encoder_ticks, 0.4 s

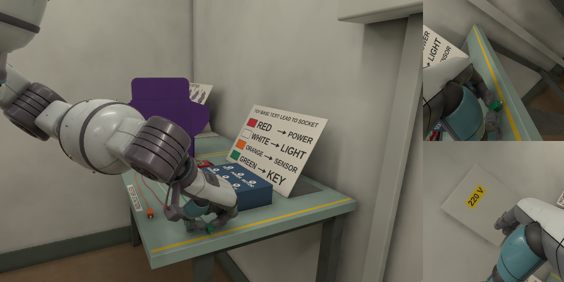R joints 41 -14 -10 129 -7 -77 83, 690 -4 613, 68 72 -9, 73 -69 0, 119, tips 21 -13 152, 30 130 154, 6 130 155. L joints 51 9 -65 78 -2 -94 55, 711 -13 3, -6 41 -91, -99 -14 0, 0, tips 24 -44 132, 27 -72 134, 9 -56 79. Torso joints 560. Camera 569 -519 335, 28 93 -25, 96 -29 1
2517,1891,1929,3516,1965,1172,2997,119,21,-13,152,30,130,154,6,130,155,2632,2153,1311,2931,2024,983,2672,0,24,-44,132,27,-72,134,9,-56,79,560

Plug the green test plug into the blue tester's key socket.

2519,1891,1929,3516,1965,1172,2996,119,21,-13,152,30,130,154,6,130,155,2632,2153,1311,2932,2025,982,2671,2,24,-43,132,27,-73,134,9,-56,77,560
